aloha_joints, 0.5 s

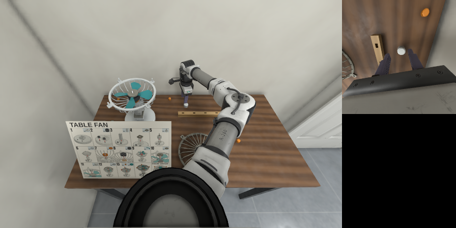R joints 42 86 -99 68 -90 80 -76, 863 -86 86, 0 0 -100, 98 22 0, 48. Torso joints 678. Base. Head 0 52. Camera 246 0 703, 62 0 -78, 0 -100 0
[0.731, 1.508, -1.729, 1.192, -1.570, 1.400, -1.322, 0.43, 0.678, 0.000, 0.000, 0.000, -0.001, 0.900]

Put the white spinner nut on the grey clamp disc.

[0.719, 1.465, -1.751, 1.105, -1.588, 1.358, -1.418, 0.43, 0.678, 0.000, 0.000, 0.000, -0.003, 0.898]
